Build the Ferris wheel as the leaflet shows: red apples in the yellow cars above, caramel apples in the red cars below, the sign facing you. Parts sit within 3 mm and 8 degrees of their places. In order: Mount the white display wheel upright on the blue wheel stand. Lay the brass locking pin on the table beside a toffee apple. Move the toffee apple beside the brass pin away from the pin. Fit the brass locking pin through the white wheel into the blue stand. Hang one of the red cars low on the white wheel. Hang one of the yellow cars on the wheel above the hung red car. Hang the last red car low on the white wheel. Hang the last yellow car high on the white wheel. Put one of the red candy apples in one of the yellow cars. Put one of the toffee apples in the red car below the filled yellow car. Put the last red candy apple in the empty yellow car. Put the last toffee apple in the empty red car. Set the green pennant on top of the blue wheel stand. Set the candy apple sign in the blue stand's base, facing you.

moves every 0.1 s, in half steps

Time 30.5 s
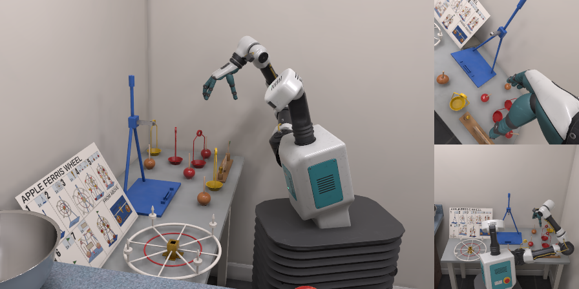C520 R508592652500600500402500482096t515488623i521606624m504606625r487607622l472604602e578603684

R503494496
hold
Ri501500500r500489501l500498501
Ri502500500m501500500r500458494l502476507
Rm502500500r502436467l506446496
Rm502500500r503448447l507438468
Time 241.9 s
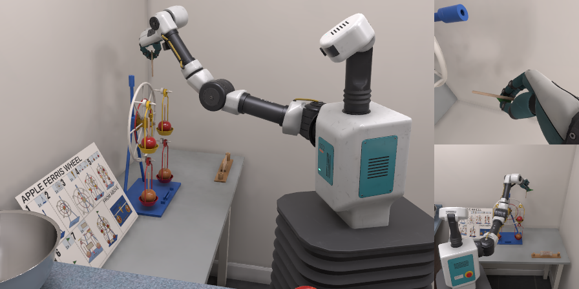C520 R437554644503570571400500504000t515541624i523554625m506554625r489543556l478542551e503573576

B512501550
B509501537
B505500522
B502500509
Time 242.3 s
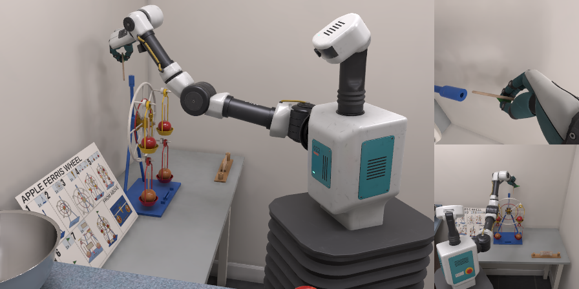C520 R418554623494570571400500492000t515541624i523554625m506554625r489543556l478542551e491573563

hold
hold
hold
hold
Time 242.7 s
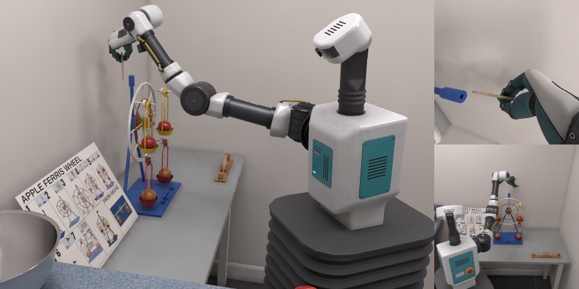C520 R418554623494570571400500492000t515541624i523554625m506554625r489543556l478542551e491573563

R513476486500506500500
R527454477500516500500
R540440461500526500500
R546442452500530500500
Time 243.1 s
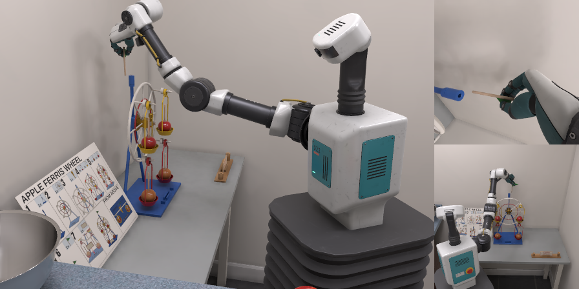C520 R423547619501570571400500502000t515540624i523554625m506554625r489543556l478542551e490568559

R541466457500528500500
R532494472500520500500
R519508487500510498500
hold
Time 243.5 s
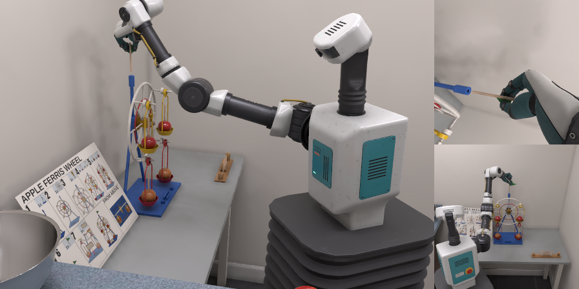C520 R429544613512570570401500516000t515540624i523554625m506554625r489543556l478542551e489569554

hold
R505494497
hold
hold
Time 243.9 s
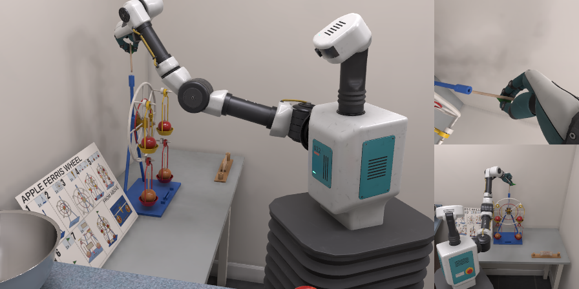C520 R429544613512570570401500517000t515540624i523554625m506554625r489543556l478542551e489569554

hold
R504498499500500502500
R504500499
R504502499501498504500
